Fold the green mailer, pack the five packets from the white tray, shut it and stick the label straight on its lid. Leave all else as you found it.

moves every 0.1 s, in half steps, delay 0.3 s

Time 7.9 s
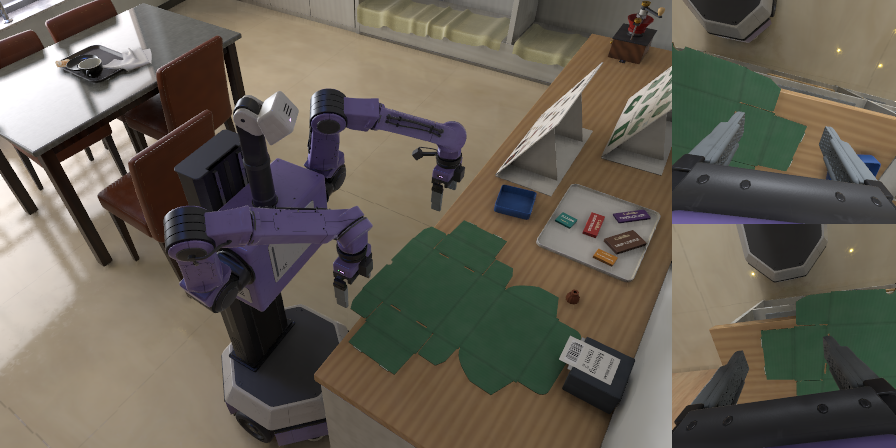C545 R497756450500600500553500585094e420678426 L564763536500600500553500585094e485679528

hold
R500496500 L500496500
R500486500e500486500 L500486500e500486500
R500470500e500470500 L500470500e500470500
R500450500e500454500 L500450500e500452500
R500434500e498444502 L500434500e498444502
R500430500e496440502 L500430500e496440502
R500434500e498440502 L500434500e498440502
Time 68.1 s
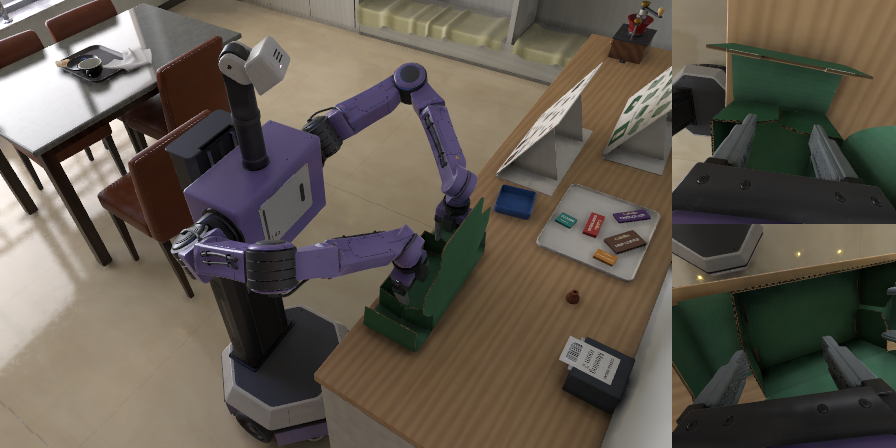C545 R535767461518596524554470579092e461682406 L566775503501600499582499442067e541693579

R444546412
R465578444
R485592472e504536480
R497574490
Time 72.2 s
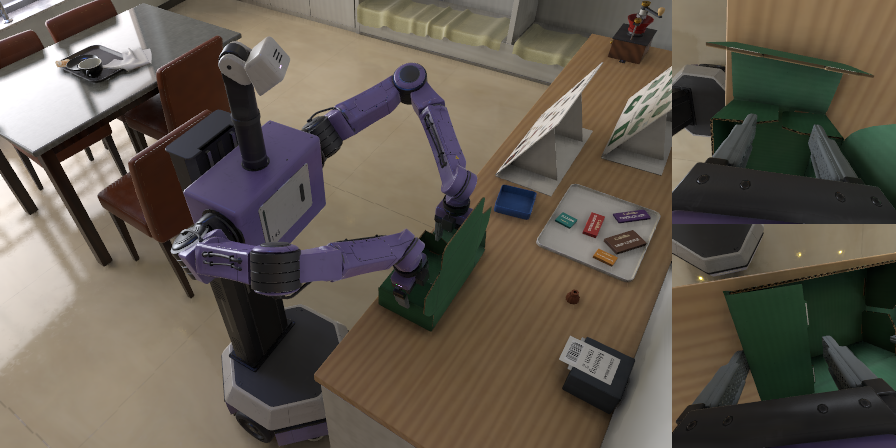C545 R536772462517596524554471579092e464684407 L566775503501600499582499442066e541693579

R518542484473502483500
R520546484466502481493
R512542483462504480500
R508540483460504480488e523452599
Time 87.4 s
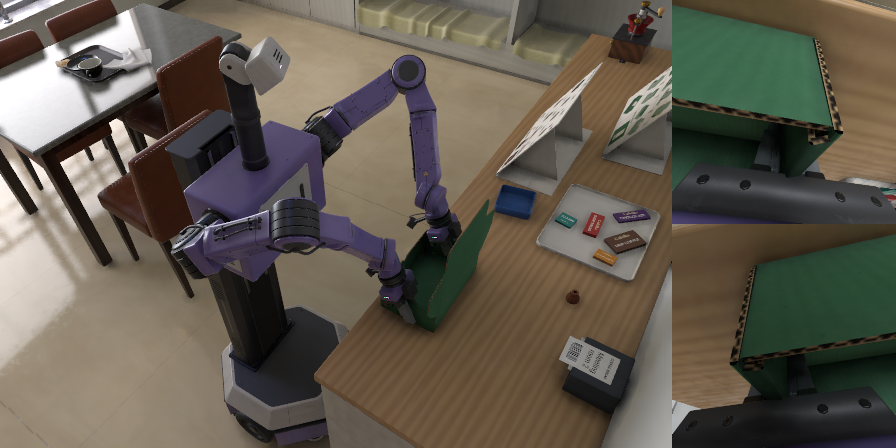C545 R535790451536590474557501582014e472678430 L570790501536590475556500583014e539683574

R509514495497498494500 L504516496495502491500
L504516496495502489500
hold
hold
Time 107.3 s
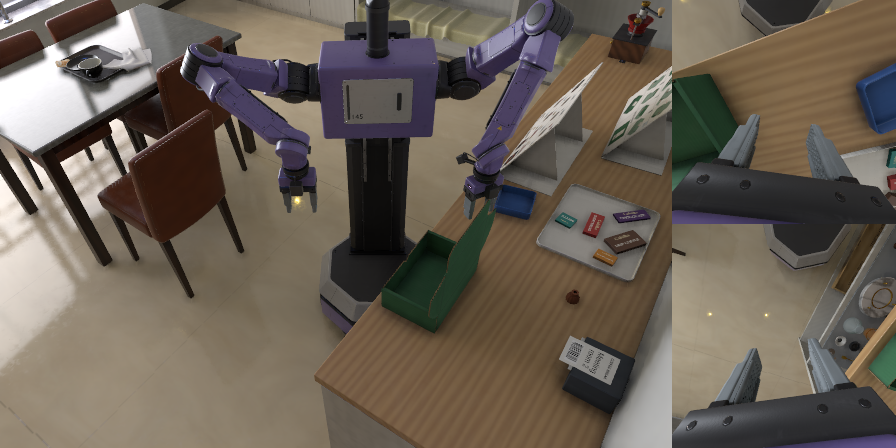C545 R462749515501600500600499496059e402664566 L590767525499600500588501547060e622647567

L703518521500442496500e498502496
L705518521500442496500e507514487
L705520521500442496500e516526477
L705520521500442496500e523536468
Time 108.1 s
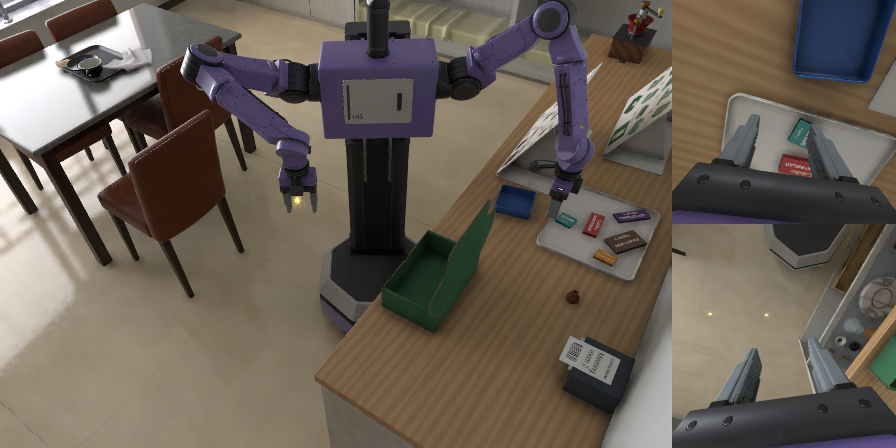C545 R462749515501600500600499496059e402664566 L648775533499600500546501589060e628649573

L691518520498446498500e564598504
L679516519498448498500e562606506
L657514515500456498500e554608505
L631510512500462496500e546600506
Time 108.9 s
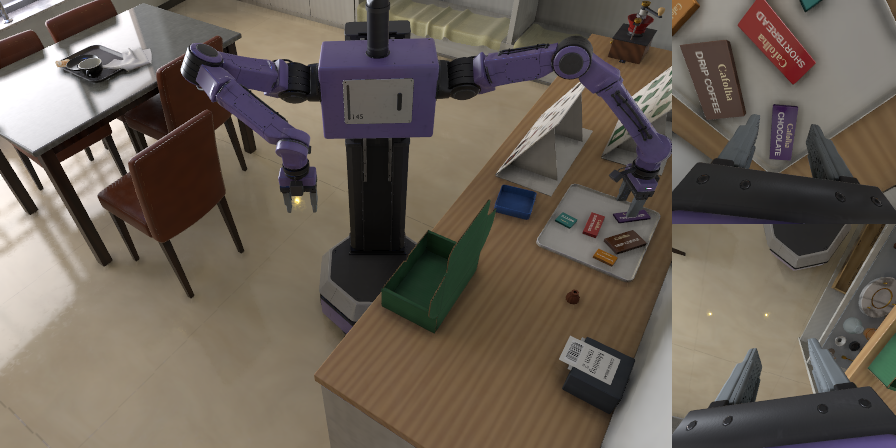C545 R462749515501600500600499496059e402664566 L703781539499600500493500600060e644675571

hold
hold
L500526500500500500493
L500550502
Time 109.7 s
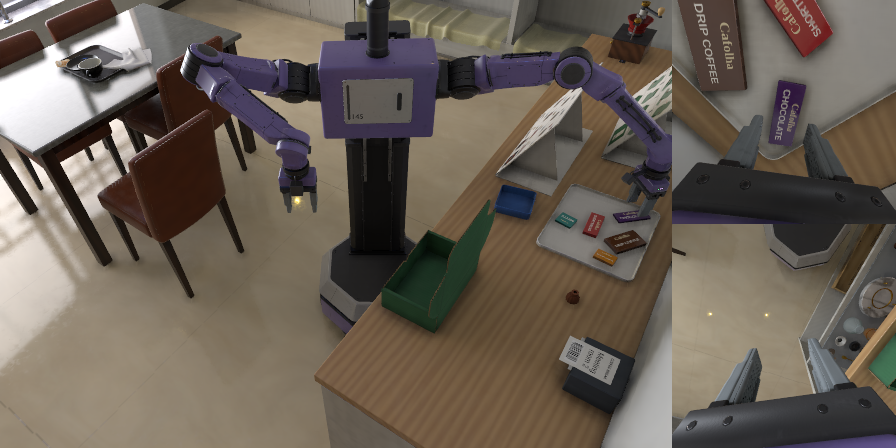C545 R462749515501600500600499496059e402664566 L709783539500600500487500599053e647682571

L500508500498500500460
L500504500498500500490
L500504500500500500490
L500500500500500500490
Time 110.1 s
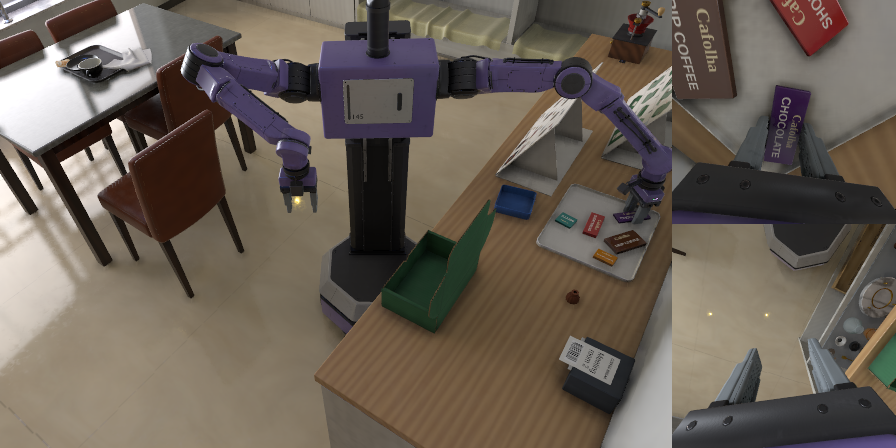C545 R463749515500600500600500496059e402664566 L709792539500600500487500599038e648689571

L498478500
L490450497500502500500
L462426494500504500500
L429416491500508500500
L384430491500512500500
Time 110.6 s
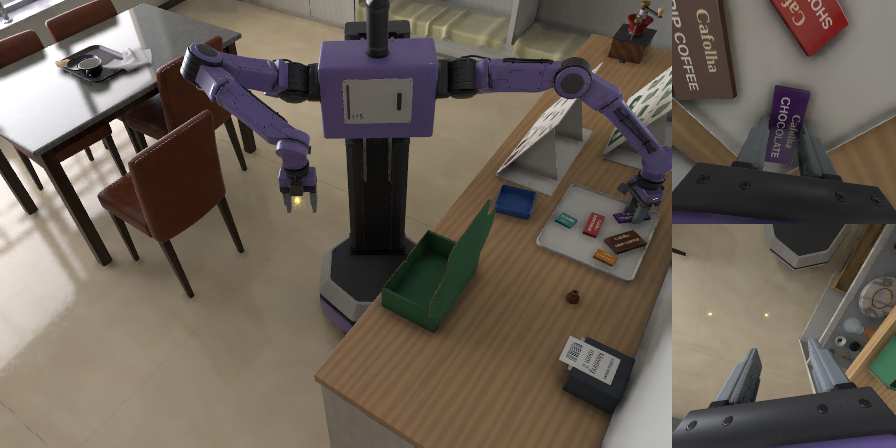C545 R462749515500600500600499496059e402664566 L709792540500600500487500599037e648688571

L350448488502514500500
L327466486502518500500
L315474485502518502500e421394485
L309478484502520502500
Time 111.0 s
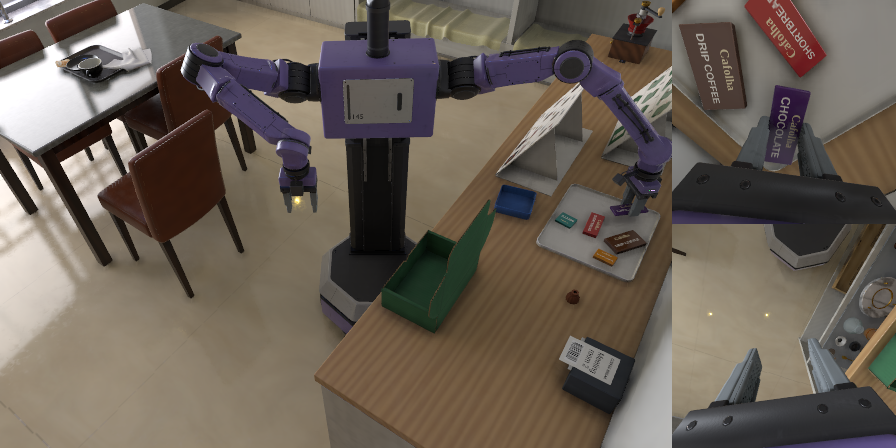C545 R462749515500600500600500496059e402664566 L701781538500600499490501600037e643673570

R500500500 L307480484500520502500
L305480482500522502500
L305482482500520502500
L305482480502522502500
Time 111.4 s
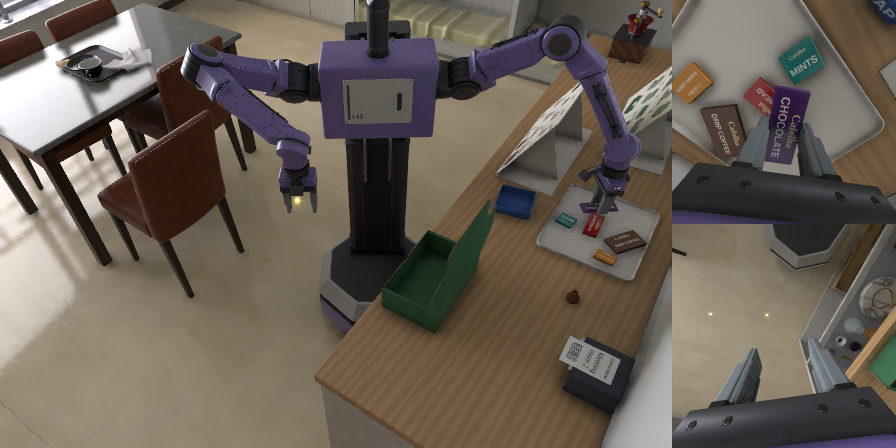C545 R462749515500600500600500496059e402664566 L675776535501600500499500600037e632656567

L305482480502520502500
L305482482502522502500
L305482482500520502500
L307482484500522502500
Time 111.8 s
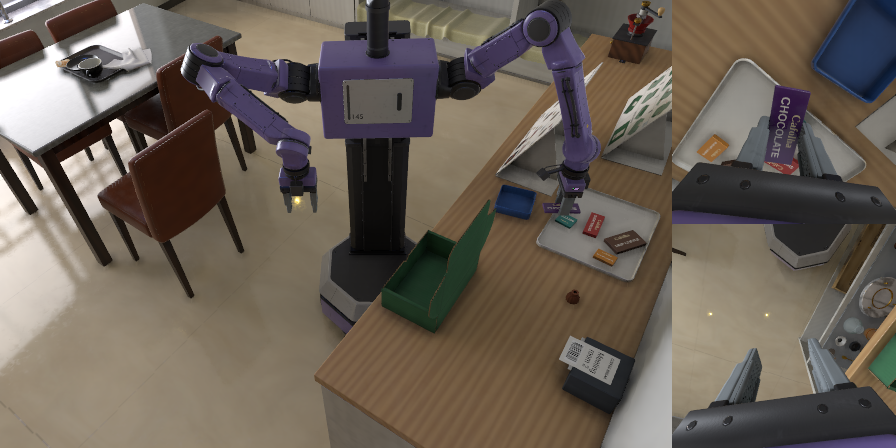C545 R463749515500600500600500496059e402664566 L646773532501600499510501600037e617645563

L307482482500522502500e390472494
L307482480502522502500e390478498
L310484472502520502500
L320486451502522502500
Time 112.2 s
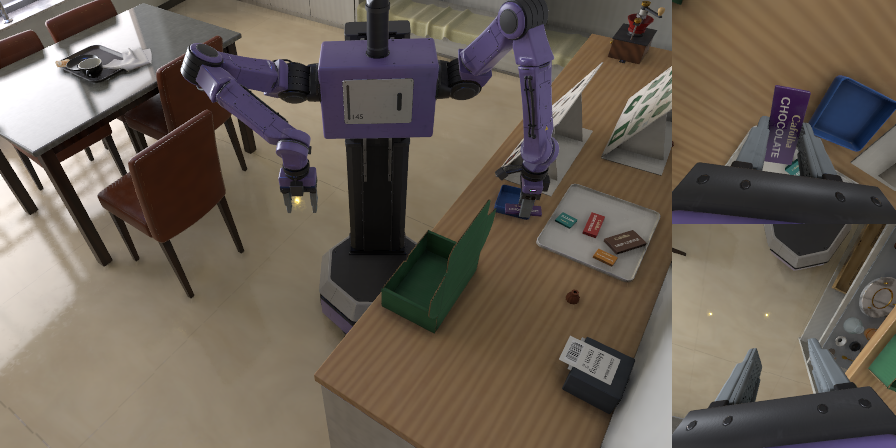C545 R462749515500600500600500496059e402664566 L618770529501600499520500598037e600639559

L332490424500522502500
L350494389500522502500
L366498365500522502500
L377500350500522504500
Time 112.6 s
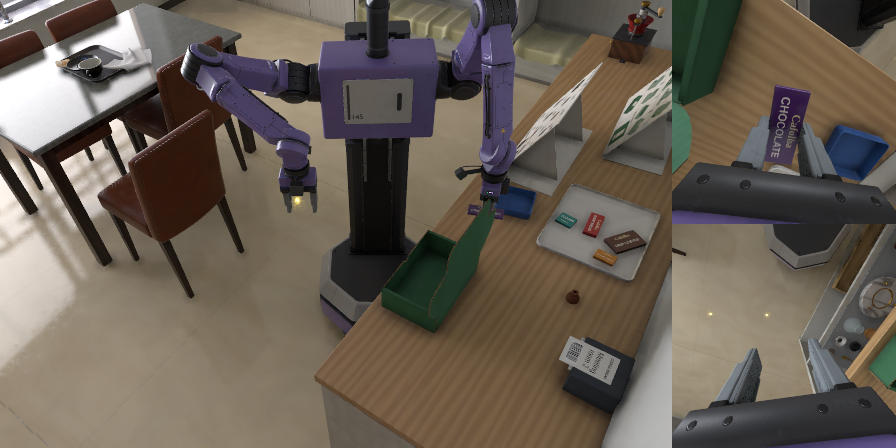C545 R462749515500600500600500496059e402664566 L590767524501600500530500595037e582636559

R500500500 L382500342500522504500
L384500340500520502500
L387502339500520502500
L386506341500520502500
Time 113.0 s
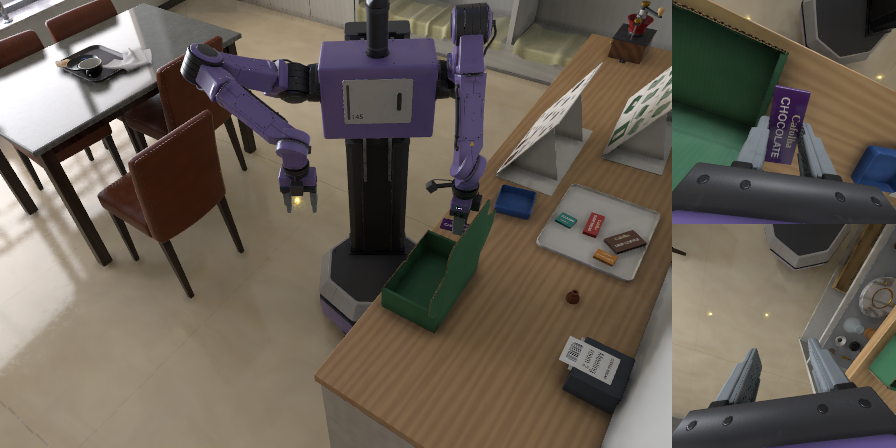C545 R462749515500600500600500496059e402664566 L569767507501600500541499591037e570641552

L392518345498520502500
L407552373498518502500e481624422
L431590405498514502500e493632427
L457616444e500624440
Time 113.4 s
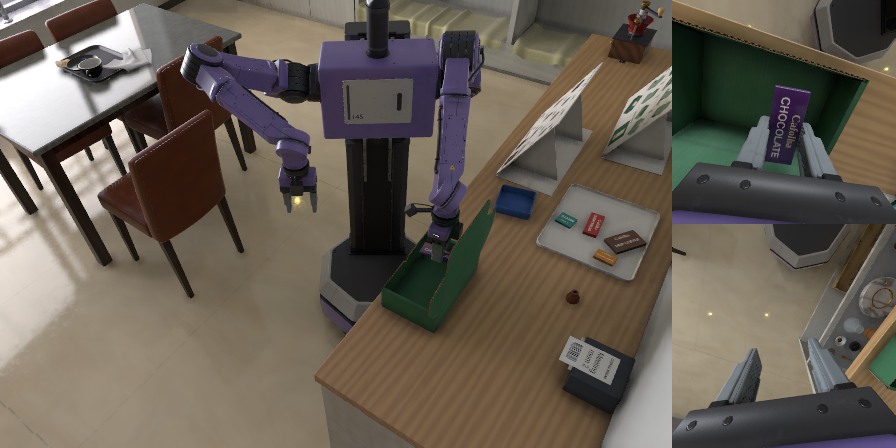C545 R462749515500600500600500496059e402664566 L553767483501600501550499587037e563653541

L479622470
L491606489
L496584498
L498554502
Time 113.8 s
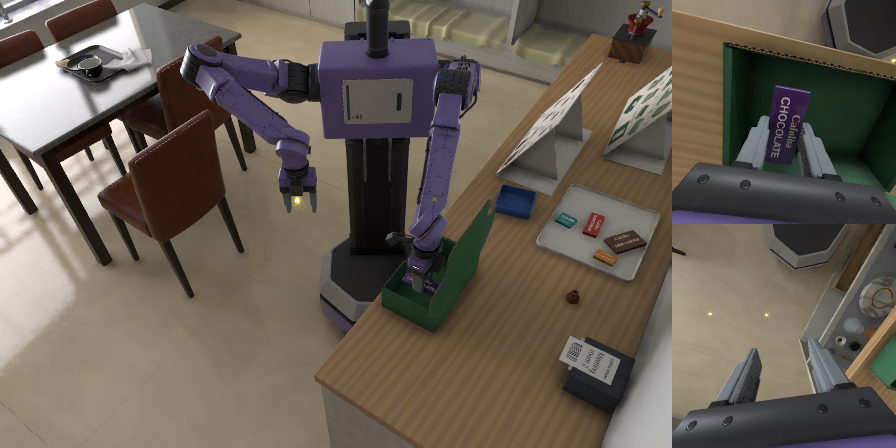C545 R462749515501600500600499496059e402664566 L541777466500600501557499582037e561672530

hold
L500512500
L500504500
hold
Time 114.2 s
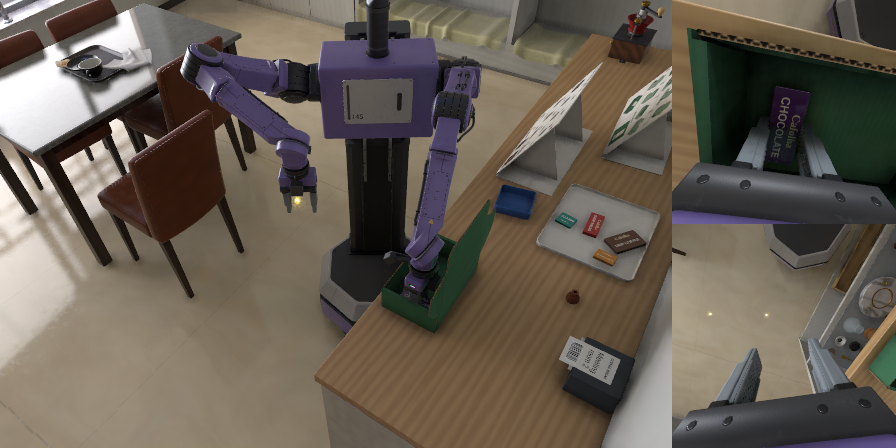C545 R462749515501600500600499496059e402664566 L540791464500600500557500582037e560683526

hold
L500504500500500500511
hold
hold
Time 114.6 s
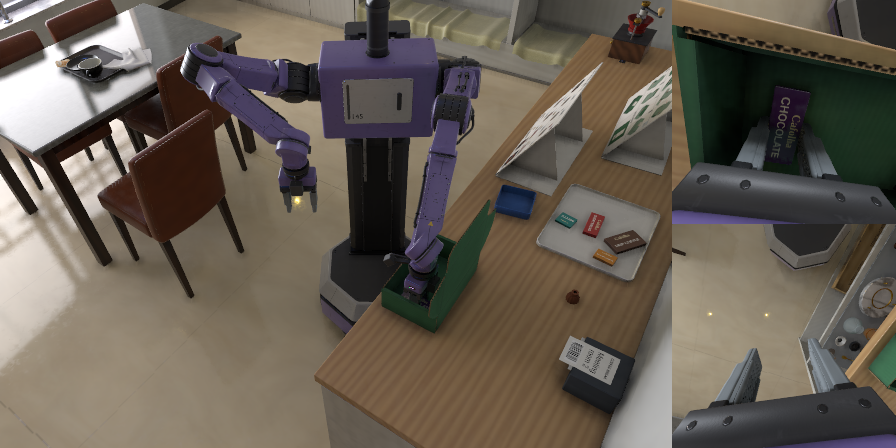C545 R462749515501600500600499496059e402664566 L540792464500600500557500582037e560684526

hold
L500498500
L500474500
L500444500
L502404502
L507380511500498500505
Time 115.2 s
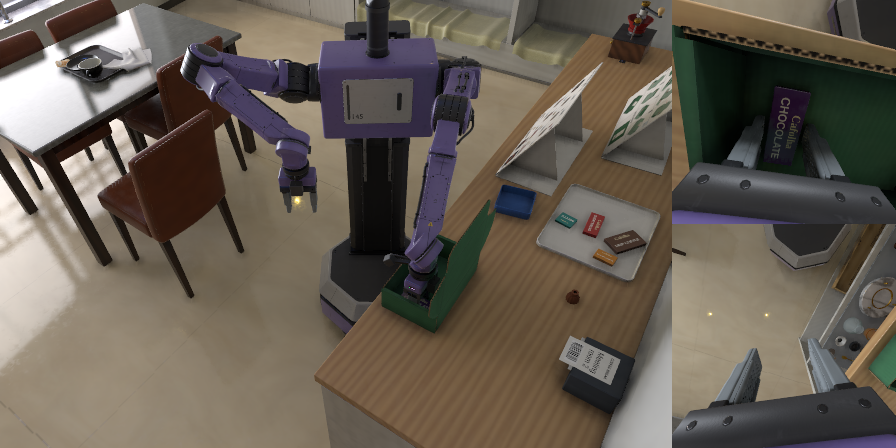C545 R462749515500600500600499496059e402664566 L540792464500600500557500582048e560684526

L527376539500494500500
L549388575500488500506
L574422611502482500500
L590456637502476500506
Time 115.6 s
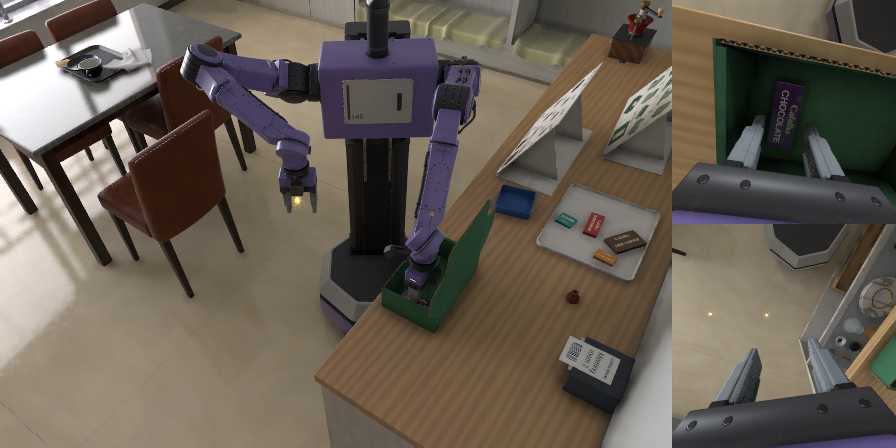C545 R462749515501600500600499496059e402664566 L540782464500600499557501582053e560675528

L600482652502474500500
L604494658502472500506
L605498661502474498500
L607500661502472498506
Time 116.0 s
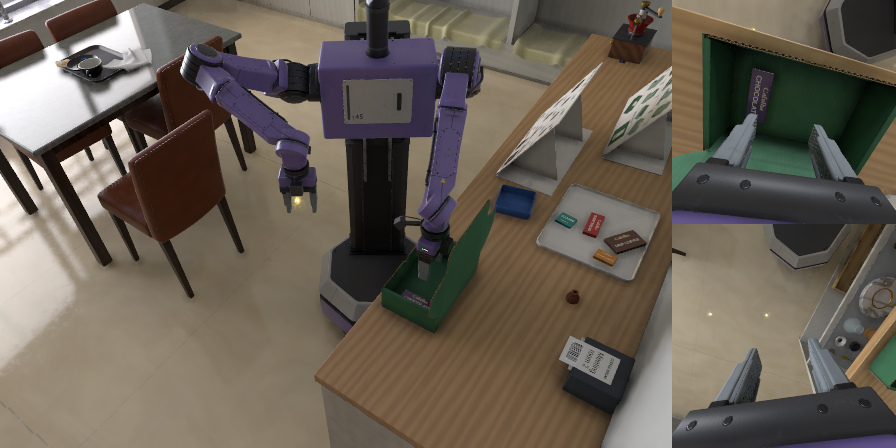C545 R462749515501600500600499496059e402664566 L549767477500600499551501586065e564656538

L610502659502474498500
L617504650502472500503
L631506623502472500500
L650512590502470500500e594484529
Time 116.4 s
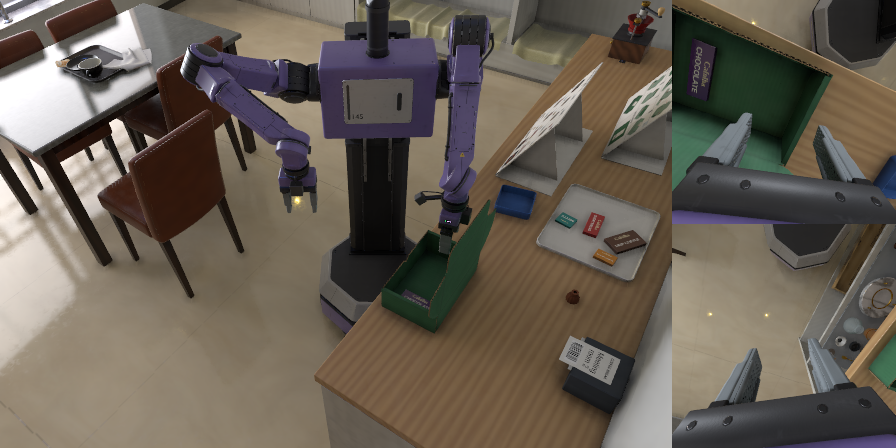C545 R462749515501600500600499496059e402664566 L564767500500600499539501592077e570643549

L668516550502470500500
L679522519502472498500
L685524497502472498500
L688526488502474498500
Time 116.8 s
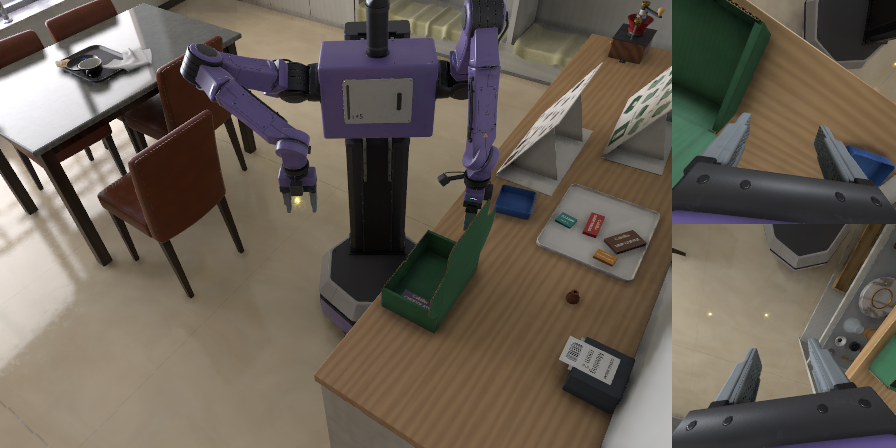C545 R462749515501600500600499496059e402664566 L583767520499600499525501597080e581637557

L690524484502474498500
L692524484500474498500
L692524484500472498500
L692524484500472496500e599562497
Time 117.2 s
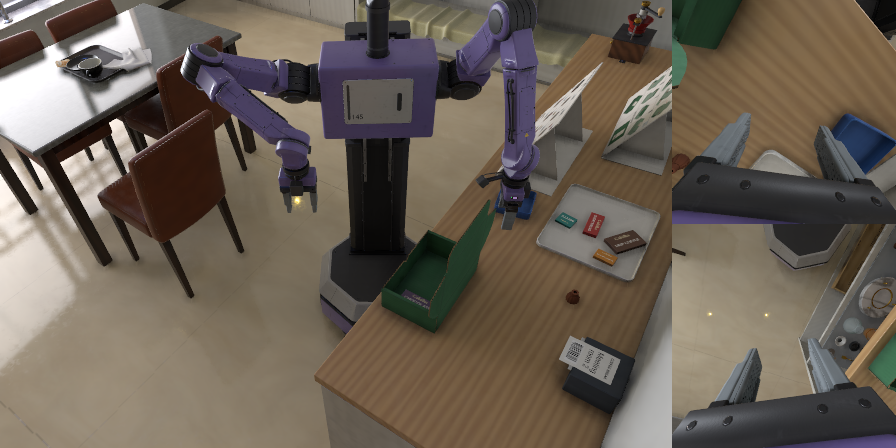C545 R462749515501600500600499496059e402664566 L609770521499600499511501599080e598640557

L692524484500472496500e595568497
L692524484500474496500e593576499
L692524484500474498500
L690524484500474498500
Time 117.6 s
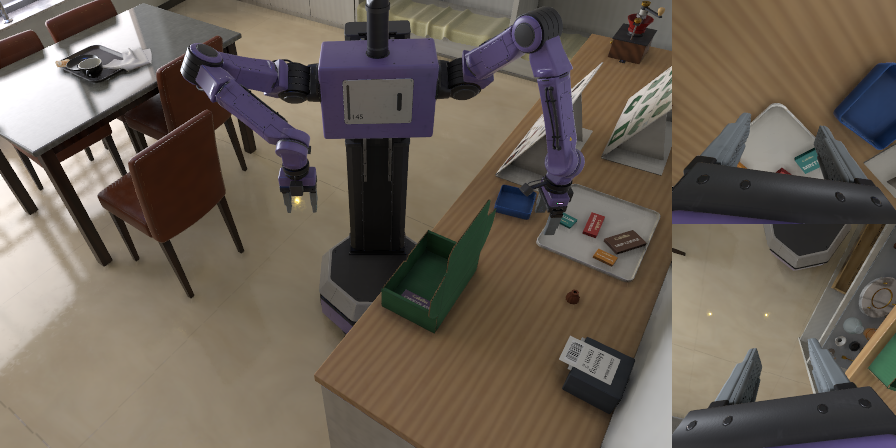C545 R462749515501600500600499496059e402664566 L637774518499600500497500600080e613648556

L680522485500474498500
L666520485500476498500
L646518488500478498500
L623514491500482498500
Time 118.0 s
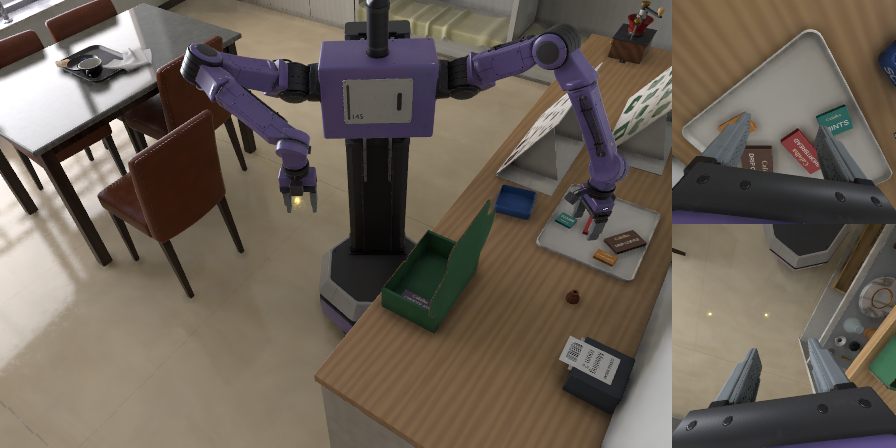C545 R462749515501600500600499496059e402664566 L665777515499600500484500599080e627660556

L585508496
L550504499
hold
hold
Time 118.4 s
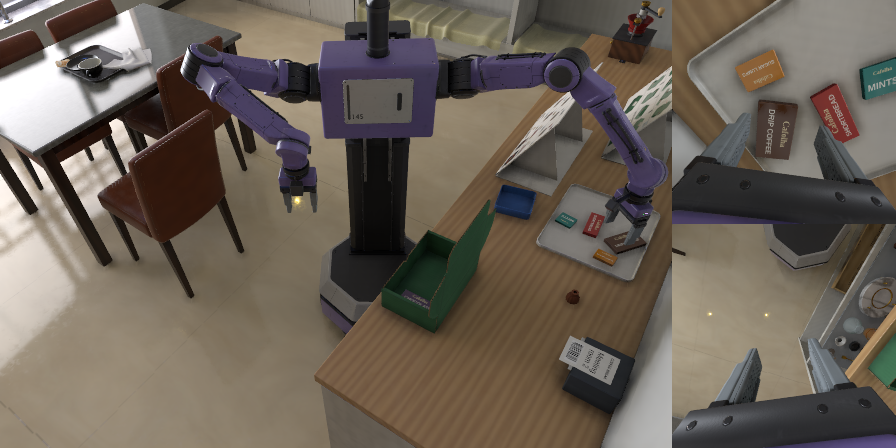C545 R462749515501600500600499496059e402664566 L688780513499600500472499596080e636675555

hold
hold
hold
hold
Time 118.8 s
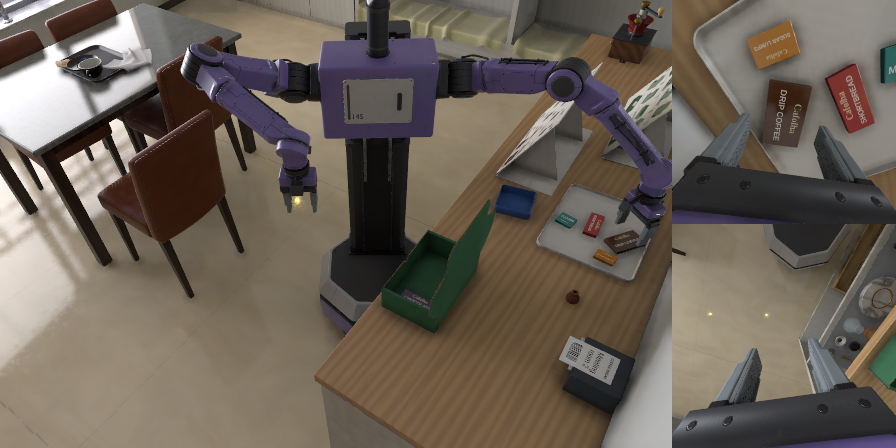C545 R462749515501600500600499496059e402664566 L694781513499600500470500595080e638680555

L498526500500498500492
L498550502
L498568502
L500566502500498500500
L500546502
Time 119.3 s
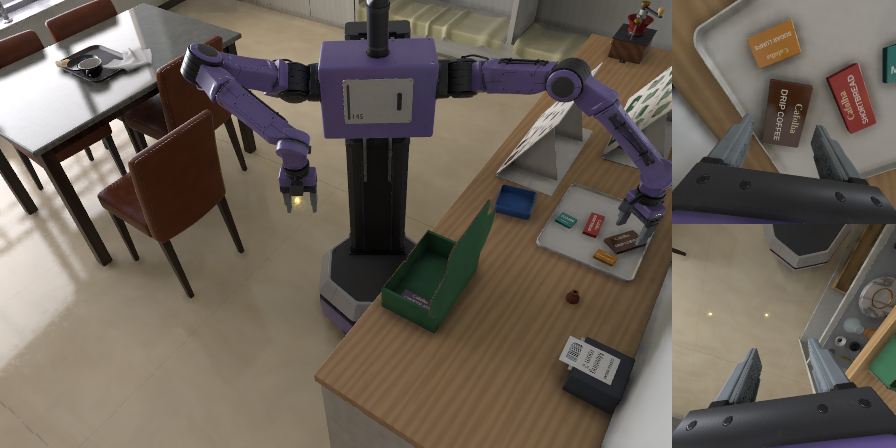C545 R462749515500600500600499496059e402664566 L694782513500600500469500595072e638680555

L500526502498500498460
L498510500498500498460
L498504500500500500490
L500504500500500500490
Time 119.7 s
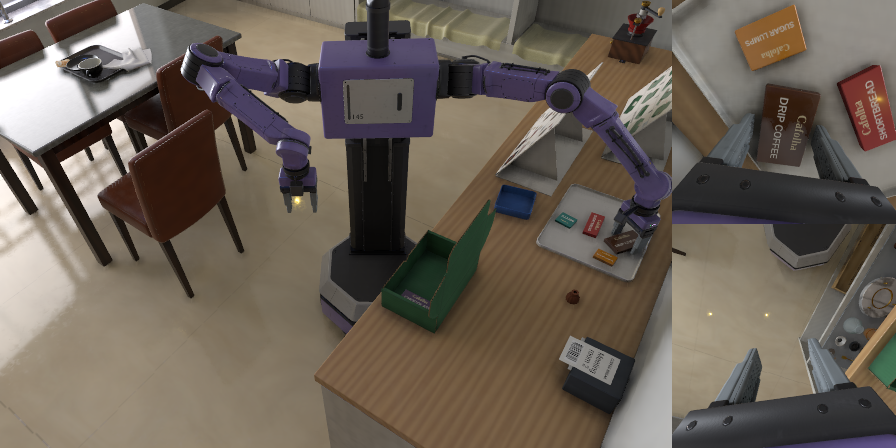C545 R463749515500600500600500496059e402664566 L694792513499600500469499595059e639688553

L500500500500500500490
L500478500
L492452501
L466426501500506500500
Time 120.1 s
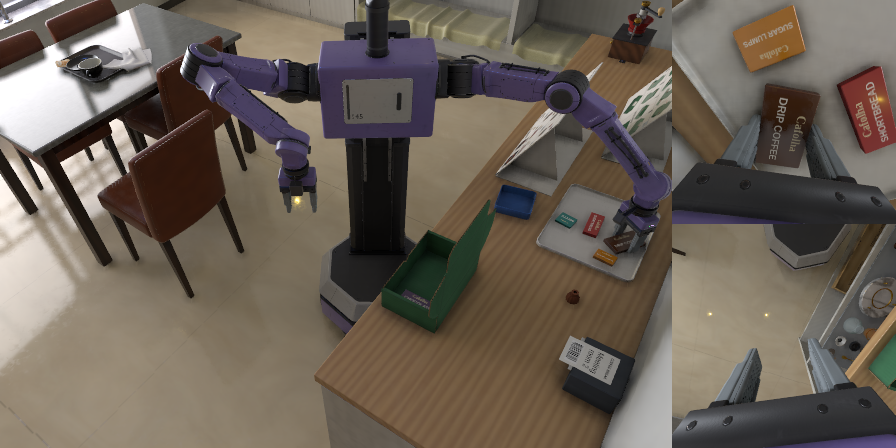C545 R462749515501600500600499496059e402664566 L694792513499600500469500595056e639688553

L431416508500510500500
L388428514500518500500
L354448518502522500500e441374512
L329464522502526500500
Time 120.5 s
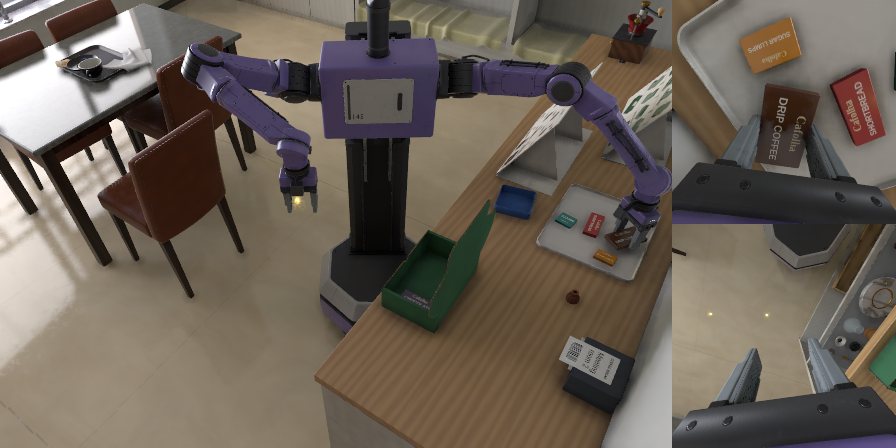C545 R463749515500600500600500496059e402664566 L692785513500600499470501595056e638683554

L317474523502528500500
L313476525502530502500
L311478524502530502500
L311478524502530502500
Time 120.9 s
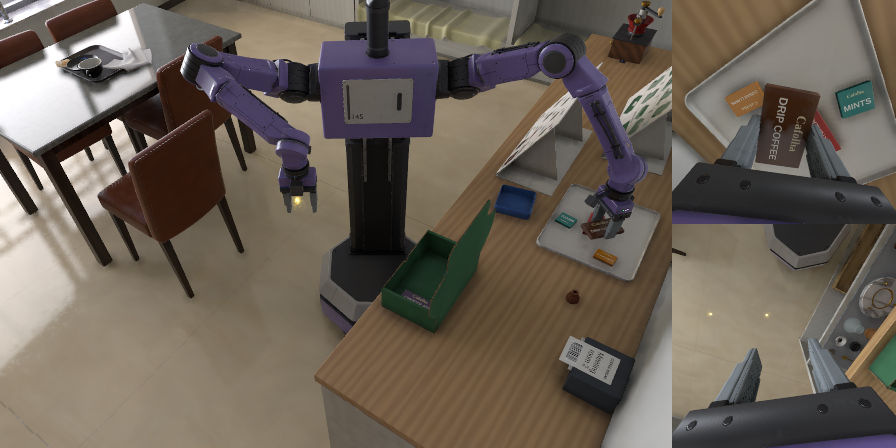C545 R462749515500600500600500496059e402664566 L671777515501600499481501598056e630664555

L309478524502530502500
L309478524502530502500
L309478524502530502500
L309478524502530502500
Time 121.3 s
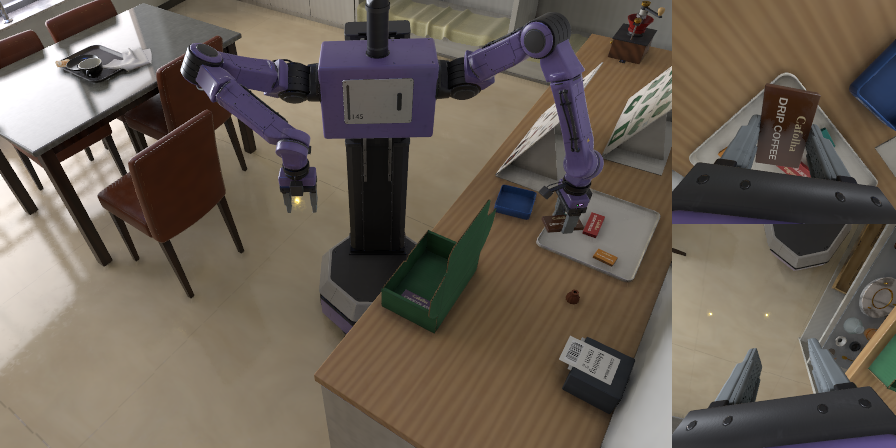C545 R462749515500600500600500496059e402664566 L643774518501600499496501600056e617650556

L311480524500530500500e396460512
L311480522500530500500
L312480516500530502500
L320482487502532502500
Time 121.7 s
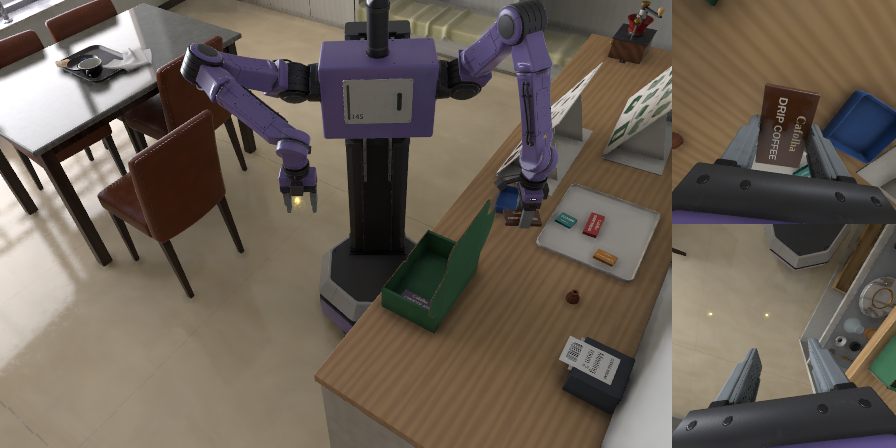C545 R462749515500600500600500496059e402664566 L615770521500600500511500599056e601641556

L330486454502532502500
L350492410502532502500
L367498377502532502500
L381500356500532502500
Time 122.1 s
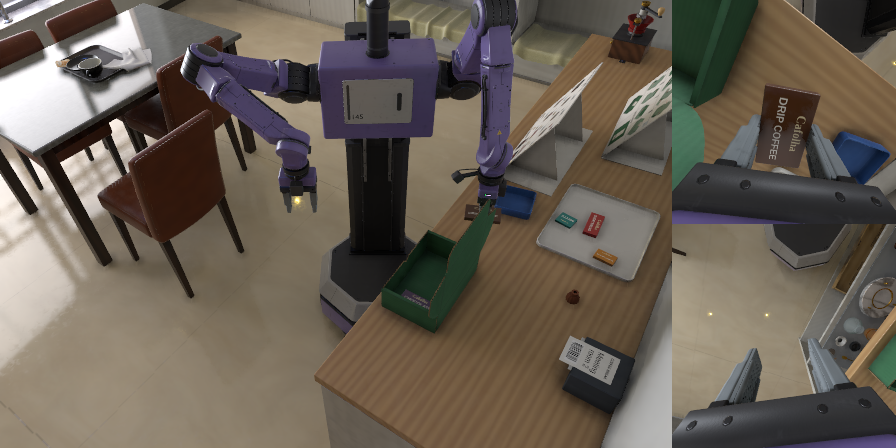C545 R462749515500600500600500496059e402664566 L587767522501600499527501596056e585637558

L386502347500530502500
L390506343500530502500
L394518347500528502500
L411554375500524502500
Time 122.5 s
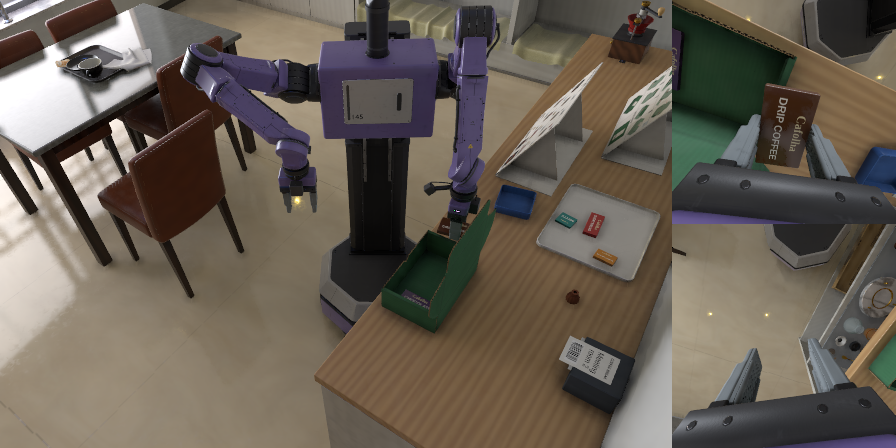C545 R462749515500600500600500496059e402664566 L568767504501600500542499591056e573641552

L434592407498518502500
L461616446
L480620474498506502500e491594445
L493604489
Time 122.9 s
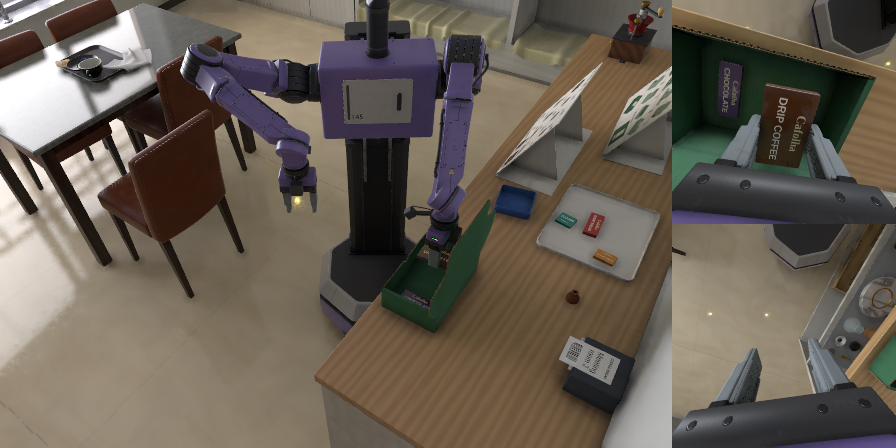C545 R462749515500600500600499496059e402664566 L553770483501600501554499584056e567653540

L496582498
L498554500
hold
hold
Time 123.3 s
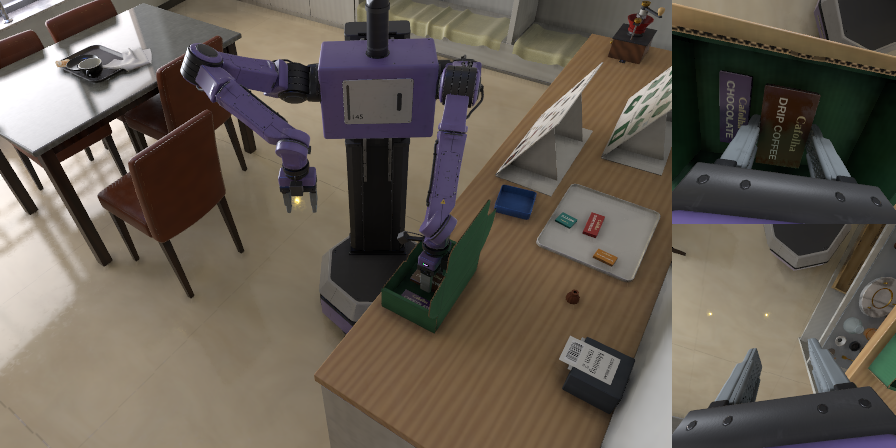C545 R462749515500600500600500496059e402664566 L550787478500600501557500582056e564667531

hold
hold
hold
L500504500500500500511
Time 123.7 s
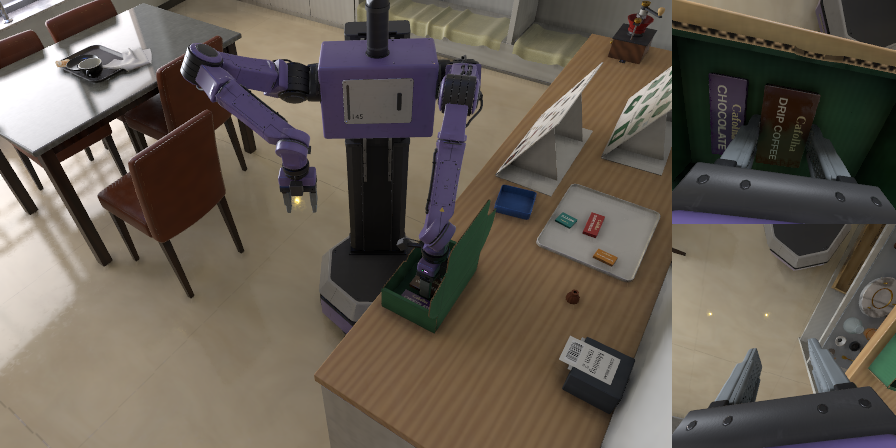C545 R462749515501600500600499496059e402664566 L550792478500600500557500582056e564672529

hold
L500504500
hold
L500486500
L500458500
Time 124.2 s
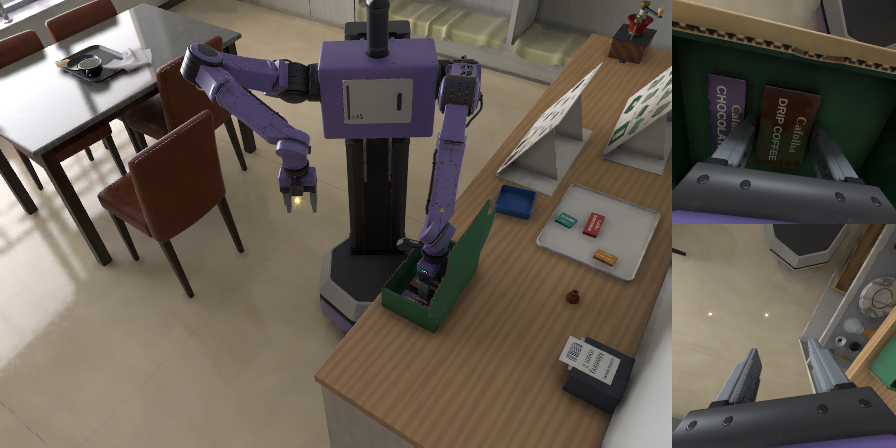C545 R462749515501600500600499496059e402664566 L550792478500600500557500582067e564672529

L502418502
L503382506500498500500
L519370532500490500500
L544382568500476500500
L570412609500462500497
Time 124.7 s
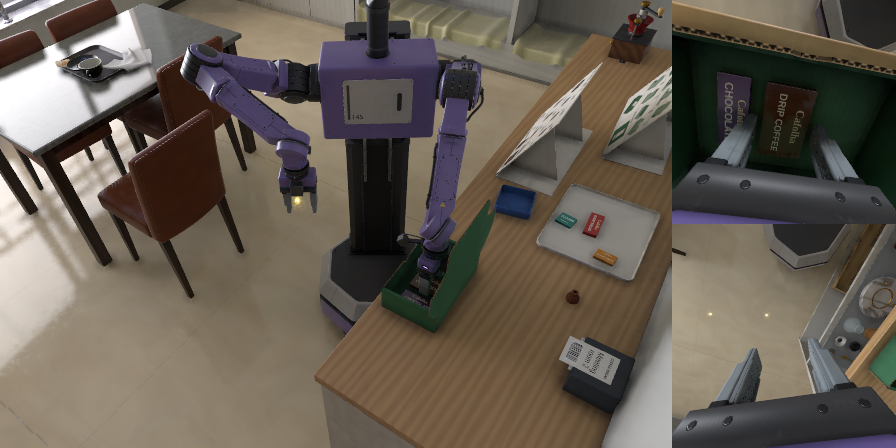C545 R462749515500600500600500496059e402664566 L550786478500600500557500582067e564669530

L591448641502450500500
L604476658502444500500
L609492667502440500500
L615500663502438500500
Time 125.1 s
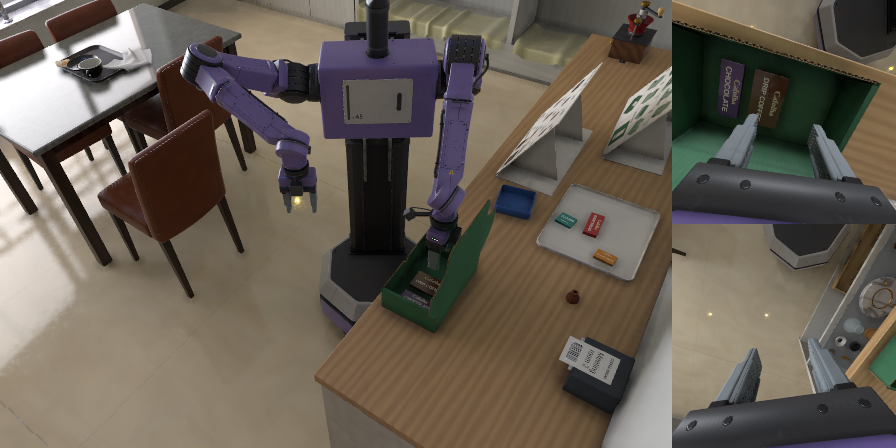C545 R462749515501600500600499496059e402664566 L556769487500600499547501588064e567652540

L626504652502438500500
L645510628502436500497
L664516594502436500500
L679522561502438498500
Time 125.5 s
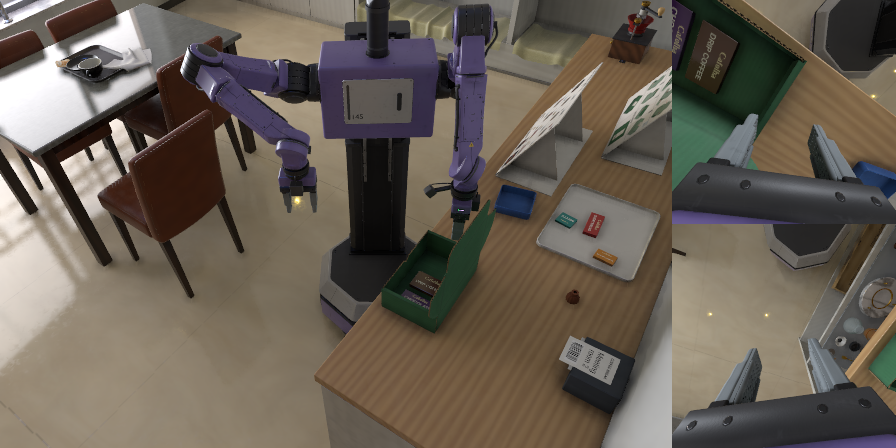C545 R462749515501600500600499496059e402664566 L572767511500600499518501598064e572640553

L689528538502438498500e609518490
L697530524502440498500
L699530519502440498500
L701530517502440498500
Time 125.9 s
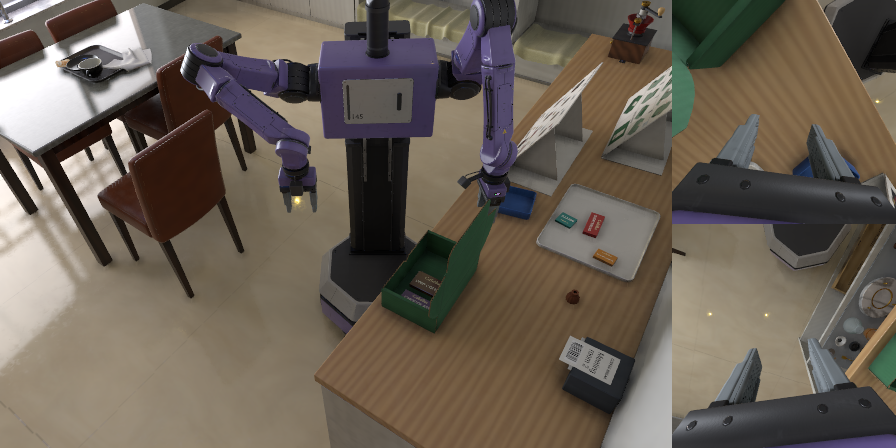C545 R462749515501600500600499496059e402664566 L596769525499600499486501599061e584637558

L703530517502440498500
L701530517502440498500
L701530517500440496500
L695528516500442496500
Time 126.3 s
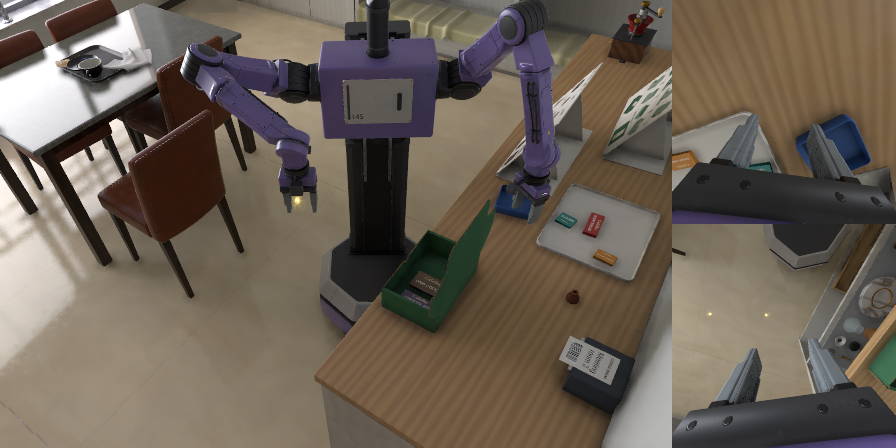C545 R462749515501600500600499496059e402664566 L625773527499600500457500590061e602641556

L687526516500446496500
L669522516500452498500e578570503
L647520514500458498500e568566504
L612514510500468498500e552554505
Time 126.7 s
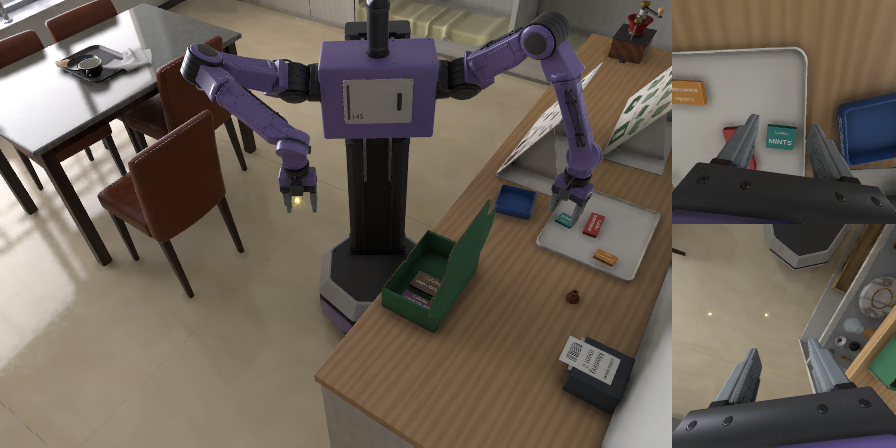C545 R462749515501600500600499496059e402664566 L654778529499600500431500573061e617650555

L570510509
L534504503500490498500
hold
L504500500500498498500
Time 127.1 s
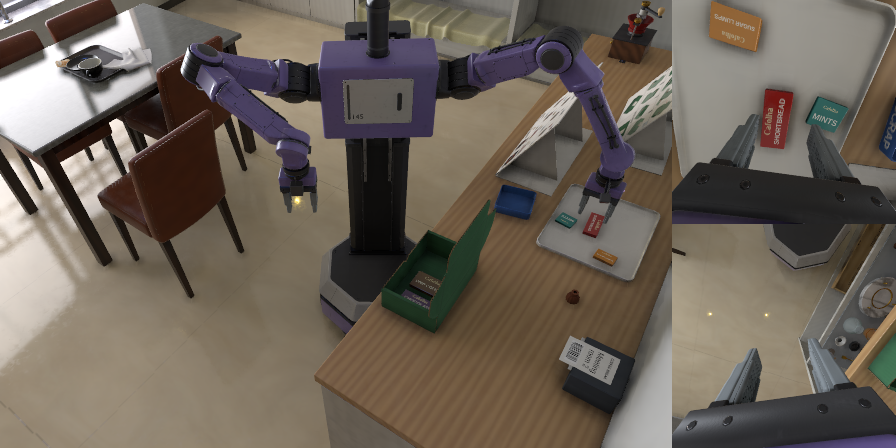C545 R463749515501600500600499496059e402664566 L675780531499600500418499557061e627660556

hold
hold
L500526500500500500493
L498550500
